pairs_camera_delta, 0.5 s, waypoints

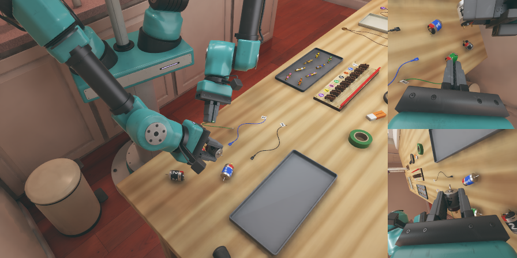R 49 54 745, 79 28 55, -43 89 16, 27. L 47 -31 842, -16 99 -3, -92 -16 -34, 3. Camera 1445, -6 -69 -72

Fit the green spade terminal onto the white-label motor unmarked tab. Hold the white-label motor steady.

R: position x=+12 y=-22 z=+11 rotation rx=+8.5 ry=-0.5 rz=-13.5 grip=-26 | L: position x=-26 y=-1 z=-6 rotation rx=-7.1 ry=-17.8 rz=+7.7 grip=-3
